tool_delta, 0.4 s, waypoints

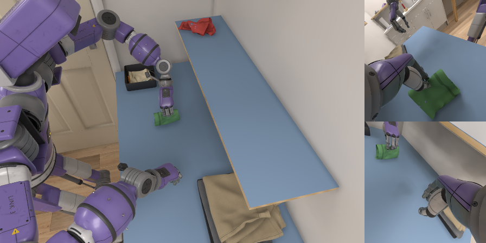R -83 778 380, -6 100 7, 74 0 67, 28, tips 15 25 124, 21 68 125, 4 68 125, -12 69 122. L -105 837 764, 0 100 2, -8 -2 100, 0, tips 15 -37 125, 21 -52 126, 3 -52 126, -13 -47 122. Base. Camera 1700, -2 76 65, 100 3 0

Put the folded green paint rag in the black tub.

R500500500500500500499t500500500i500499500m500500500r500500500 L500549449502500480499t502480493i499513495m501507497r500500500 B500500500
